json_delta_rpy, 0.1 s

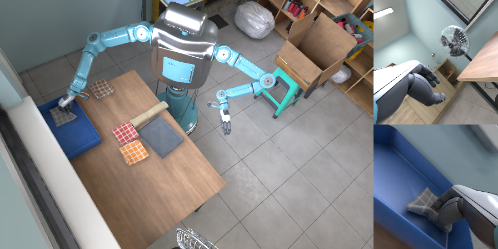R 530 -588 35, 8 -6 -99, 76 -64 10, 2, tips 15 37 124, 22 53 125, 4 54 125. L 426 379 114, 59 26 -77, -70 -31 -64, 28, tips 15 -25 125, 21 -68 125, 4 -68 125. Base. Camera 1244 135 1505, -50 0 -87, -23 97 13

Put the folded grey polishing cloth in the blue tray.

{"right": {"grip": 0.27, "thumb": {"thumb_x": -0.7, "thumb_y": -1.3, "thumb_z": -0.1}, "index": {"index_x": -1.8, "index_y": 3.1, "index_z": -0.1}, "middle": {"middle_x": 0.2, "middle_y": 4.5, "middle_z": -0.6}}}
